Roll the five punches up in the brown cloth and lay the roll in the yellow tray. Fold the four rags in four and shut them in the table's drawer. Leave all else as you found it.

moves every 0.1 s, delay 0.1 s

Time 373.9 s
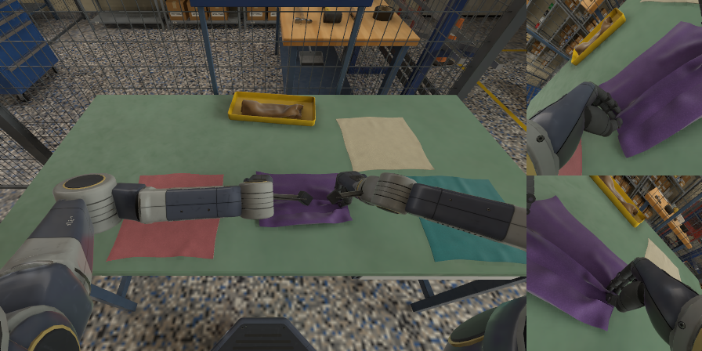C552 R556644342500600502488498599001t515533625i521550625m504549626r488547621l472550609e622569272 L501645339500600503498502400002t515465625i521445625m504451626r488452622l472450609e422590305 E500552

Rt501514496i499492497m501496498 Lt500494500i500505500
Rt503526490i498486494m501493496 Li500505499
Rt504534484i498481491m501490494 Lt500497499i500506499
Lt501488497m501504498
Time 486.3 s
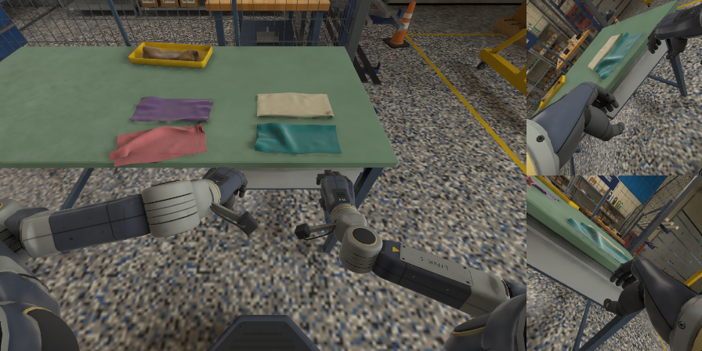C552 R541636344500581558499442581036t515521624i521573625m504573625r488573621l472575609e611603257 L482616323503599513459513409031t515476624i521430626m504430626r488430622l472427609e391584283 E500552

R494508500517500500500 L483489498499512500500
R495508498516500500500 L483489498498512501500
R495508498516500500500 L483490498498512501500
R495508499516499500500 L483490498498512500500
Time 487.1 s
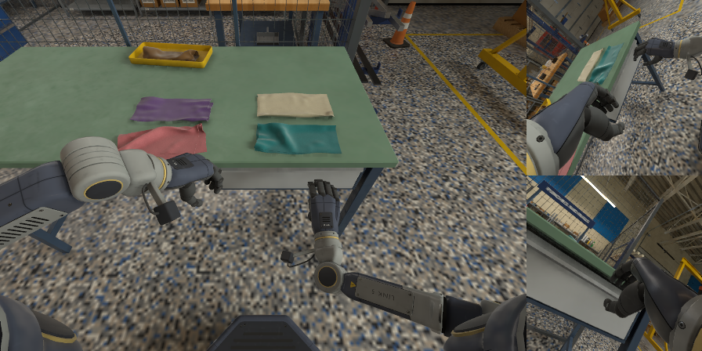C552 R536643345499544590500410544036t515521624i521573625m504573625r488573621l472575609e600614258 L467607322504600507429508430031t515476624i521430626m504430626r488430622l472427609e377570263 E500552

R496508499515500500500 L484490498498512501500
R496507500514500500500 L486491498499511500500
R496507500512500500500 L488492498499510500500
R497506499510500500500 L490493498499508500500
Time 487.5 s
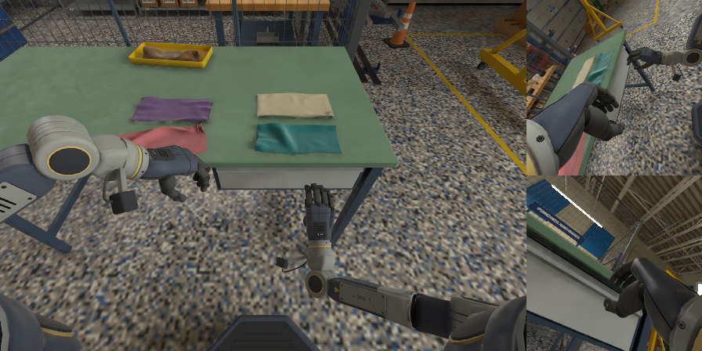C552 R534645346499523597499403523036t515521624i521573625m504573625r488573621l472575609e592619260 L461603321505600504418506443031t515476624i521430626m504430626r488430622l472427609e376569259 E500552

R499504499508500500500 L492495498499506501500
R500502499 L496497499
hold
hold
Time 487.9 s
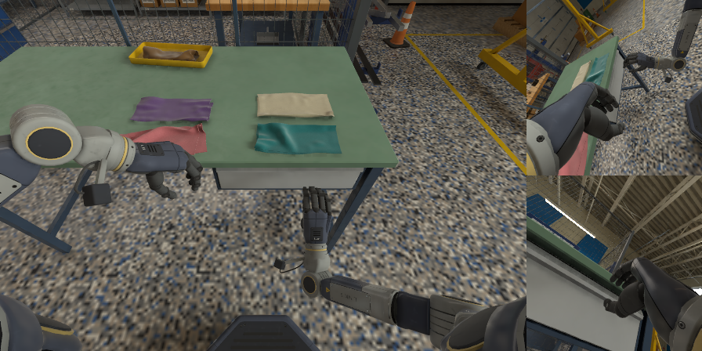C552 R533647346499514599499401514036t515521624i521573625m504573625r488573621l472575609e589621261 L458601321504600503414505449031t515476624i521430626m504430626r488430622l472427609e376569258 E500552

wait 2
R501499500
L501499498
R501499500
hold
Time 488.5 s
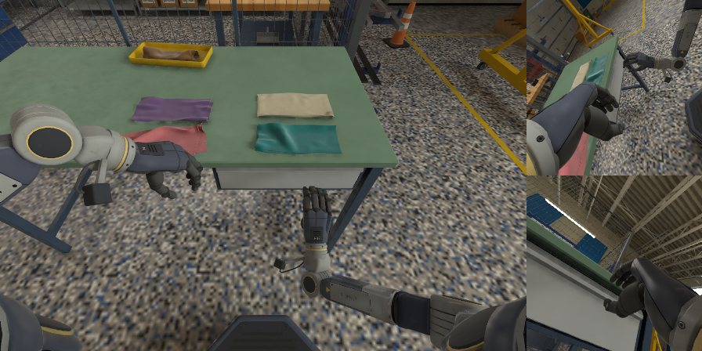C552 R533647346499514599499401514036t515521624i521573625m504573625r488573621l472575609e589621261 L458601321504600503414505449031t515476624i521430626m504430626r488430622l472427609e376569258 E500552

hold
R501499505504500500500t500504500i500495500m500496500r500496500l500496500
R501500511507500500500i499497500m500499500e484507503
R500501515508500500500t501514497i499493498m500497499e479508507
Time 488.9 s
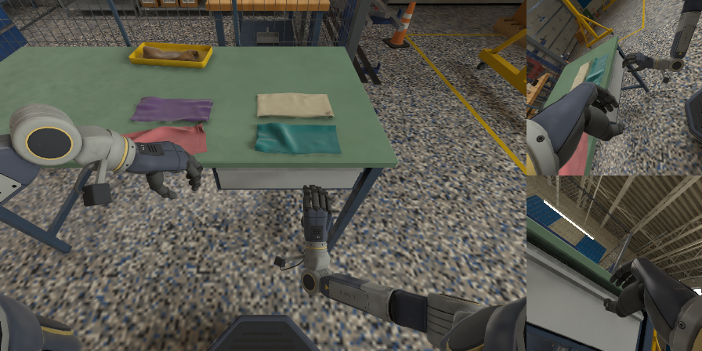C552 R533647350499508600500400508030t515525624i521570625m504570625r488569621l472572609e586622262 L458601321504600503414505449031t515476624i521430626m504430626r488430622l472427609e376569258 E500552

R500501517509500500500t500503500i500497500m500499500e477506514
R500501518510500500500t501511497i500493498m500496499e476504521
R501502517510500500500t500497501i500502501m500500501
R501501516509500500500t500494502m500500501
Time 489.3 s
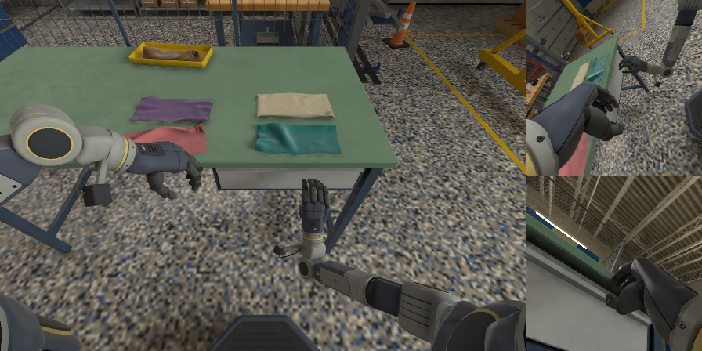C552 R533647357499493600499400493020t516532623i521566625m504568625r488569621l472571609e575624270 L458601321504600503414505449031t515476624i521430626m504430626r488430622l472427609e376569258 E500552

R500500513507500501500t499492502 L501499499
R499499507504500501500
hold
R501499499
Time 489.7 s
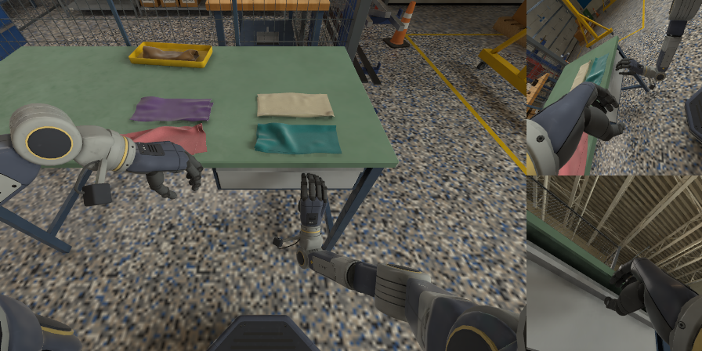C552 R533647360499488599500401488028t515525624i521568625m504569626r488569621l472571609e569623276 L458601320504600503414505449031t515476624i521430626m504430626r488430622l472427609e376569258 E500552

hold
hold
R500499501
R500499504
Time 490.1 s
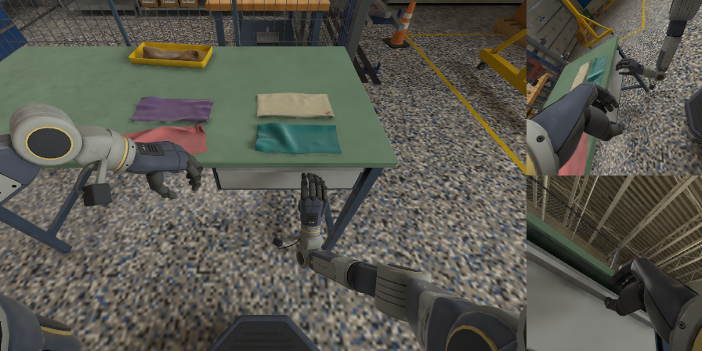C552 R533646361499488599500401488028t515525624i521568625m504569626r488569621l472571609e568623276 L458601320504600503414505449031t515476624i521430626m504430626r488430622l472427609e376569258 E500552

R501499506
R501498507
R500498507
R500499507
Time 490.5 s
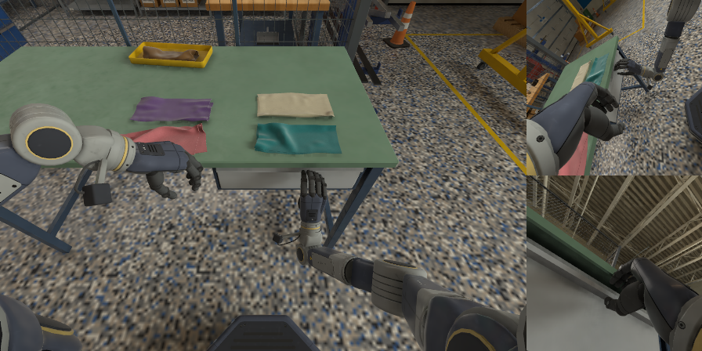C552 R533646364499488599500401488028t515525624i521568625m504569626r488569621l472571609e567622278 L458601320504600503414505449031t515476624i521430626m504430626r488430622l472427609e376569258 E500552

R501499507
R501498507
R501498509
R501498511
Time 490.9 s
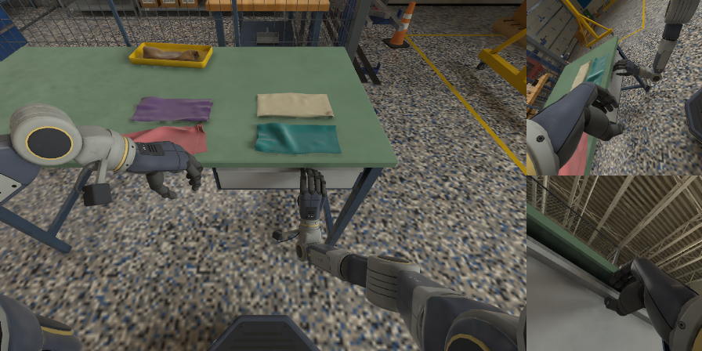C552 R533646366499487599500401487027t515525624i521568625m504567625r488569621l472571609e564622281 L458601321504600503414505449031t515476624i521430626m504430626r488430622l472427609e376569259 E500552

hold
hold
Rm499508502
Rm499509502
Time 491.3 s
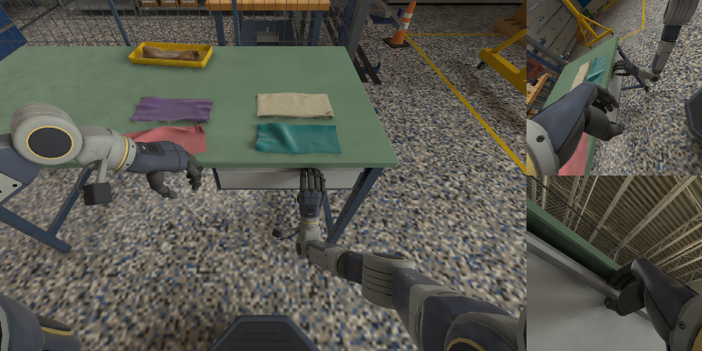C552 R533646367499487599501401487025t515525624i521568625m504562624r488568621l472571609e563621281 L458601320504600503414505449031t515476624i521430626m504430626r488430622l472427609e376569258 E500552

Rt500505500i500496500m500505502r500497501l500496500
Ri500495500m500504502r500496500l500495500
Rt500505500i500495500m500504502r500495500l500495500
Rt500505500i500495500r500495500l500495500
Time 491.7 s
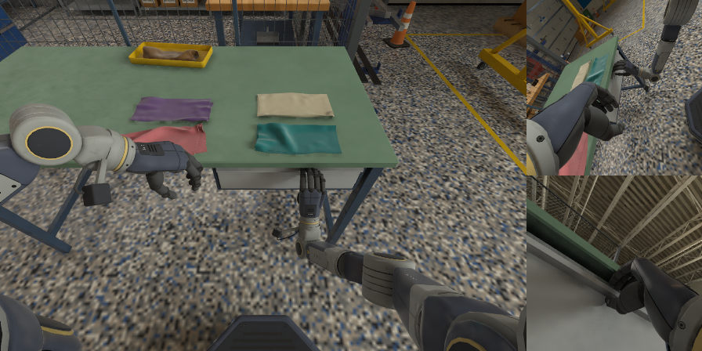C552 R533646367499487599501401487017t515530624i521563625m504561624r488563621l472566609e563621281 L458601320504600503414505449031t515476624i521430626m504430626r488430622l472427609e376569258 E500552

Rt500504500i500495500r500495500l500495500
Rt500504500i500494500r500495500l500495500
Rt500504500i500499500r500495500l500495500
Rt500504500r500495500l500495500
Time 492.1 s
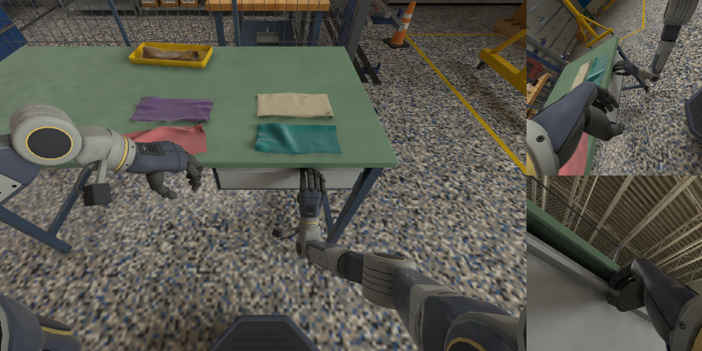C552 R533646367499487599501401487011t515534624i521560626m504561624r488558622l472561609e563621281 L458601321504600503414505449031t515476624i521430626m504430626r488430622l472427609e376569258 E500552

Rt500501500i500498499m500503501r500497500
Rt501507498i500493499m500501501r500498499
hold
Rt501508498m500501501l500499500
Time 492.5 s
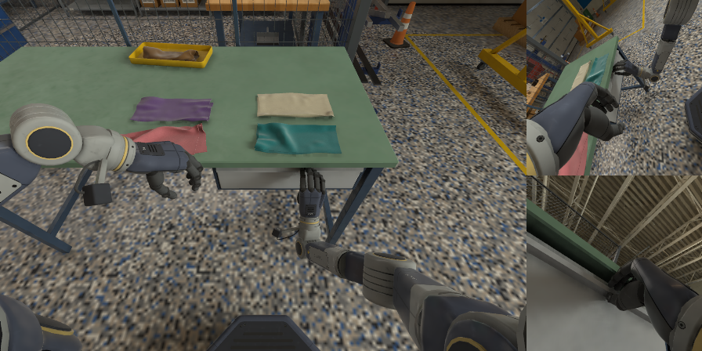C552 R533646367499487599500401487009t515536625i521559626m504560624r487557621l472557609e563621281 L458601321504600503414505449031t515476624i521430626m504430626r488430622l472427609e376569258 E500552

Ri500494498
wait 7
R501499502
R501499501
R501499499
R501499498t500507498m500501500r500500501
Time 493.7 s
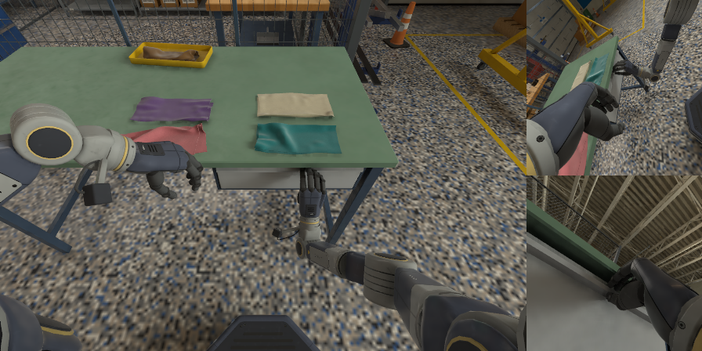C552 R533646367499488599500401488008t515536625i521558626m504560624r487556621l472556609e564622280 L458601321504600503414505449031t515476624i521430626m504430626r488430622l472427609e376569258 E500552

R501499496
R501499495t500507498i499493498m500499500r500499500l501499500
R501499495r500498499
R500499495
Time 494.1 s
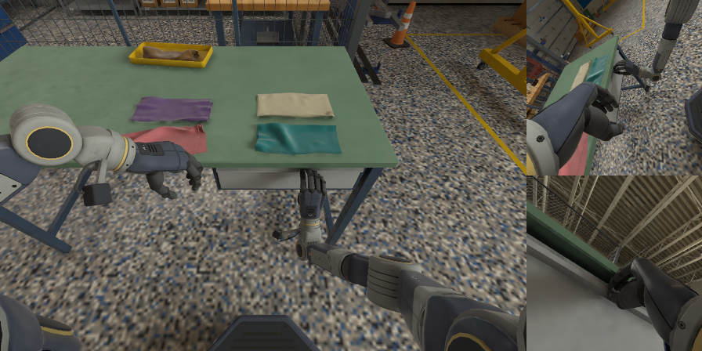C552 R533646366499488599500401488000t515542623i521553624m504560624r487556622l472556609e566622279 L458601321504600503414505449031t515476624i521430626m504430626r488430622l472427609e376569258 E500552

R500499495t501504498m500499500l500499500
R501499495t500499501i500499501m500498501r500497500l500497500
R501499494t500500502i500498501m500497501r500496500
R501499494i500497500m500496500
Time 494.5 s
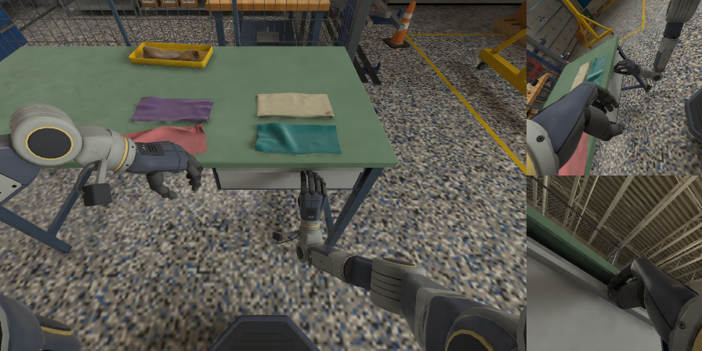C552 R533646364499488599500401488000t515541623i521553625m504559625r487553621l473554609e567622278 L458601320504600503414505449031t515476624i521430626m504430626r488430622l472427609e376569258 E500552

R501499495t500503500m500495500
R500500495m500495500
R500500496m500495500
Rt501506498i500496499m500500499
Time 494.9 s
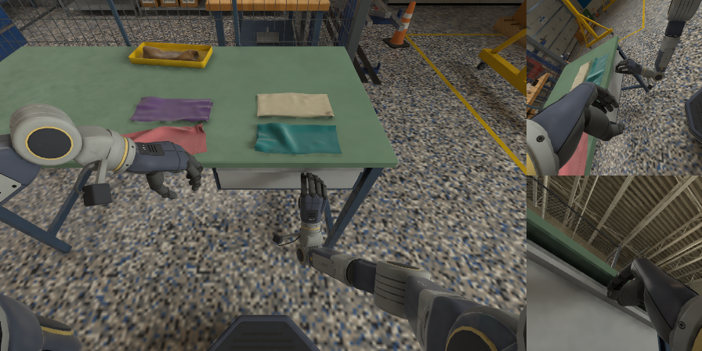C552 R533646362499488599500401488000t514542625i521552626m504552625r487551621l473552609e568623276 L458601320504600503414505449031t515476624i521430626m504430626r488430622l472427609e376569258 E500552

hold
hold
R501499501
R501499503
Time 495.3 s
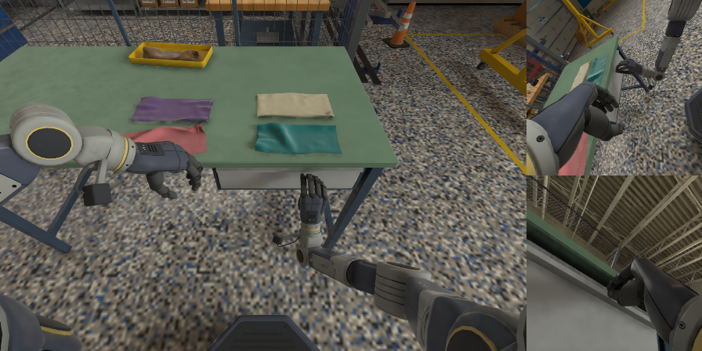C552 R533646362499488599500401488000t515543624i521552626m504554624r487551621l473552609e568623277 L458601320504600503414505449031t515476624i521430626m504430626r488430622l472427609e376569258 E500552

R500499504
R500499504
R500499505
R501500505
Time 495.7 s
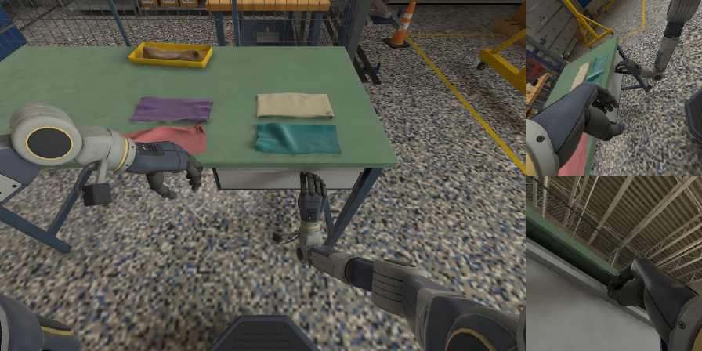C552 R533646364499488599500401488000t515543624i521552626m504554624r487551621l473552609e567622278 L458601320504600503414505449031t515476624i521430626m504430626r488430622l472427609e376569258 E500552

R501500505
R501499505
R500498504
R500499505t502516494i499490496m500497499
